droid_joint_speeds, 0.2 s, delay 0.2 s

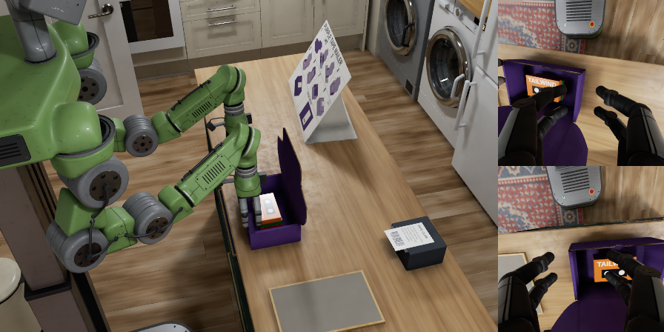R joints -23 -27 90 46 54 -139 -5, 439 -18 1009, 0 0 -100, 15 99 0, 78, tips 18 -47 147, 18 47 147, -18 47 147, -18 -47 147. L joints 5 -18 76 59 83 -160 -18, 478 204 1024, 0 -21 -98, -1 98 -21, 43, tips 18 29 147, 18 -29 147, -18 -29 147, -18 29 147. Torso joints 800. Base. Camera 189 -1065 2112, 18 73 -66, 96 -28 -5

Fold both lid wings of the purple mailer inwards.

[0.01, 0.00, 0.00, 0.00, 0.00, 0.00, -0.01, 0.37, 0.000, 0.000, 0.000, 0.000, 0.000, 0.000, 0.000, 0.000, 0.000, 0.000, 0.000, 0.000, -0.01, 0.01, 0.00, 0.00, -0.01, 0.00, 0.01, 0.66, 0.000, 0.000, 0.000, 0.000, 0.000, 0.000, 0.000, 0.000, 0.000, 0.000, 0.000, 0.000, 0.000, 0.001, -0.001, 0.01]
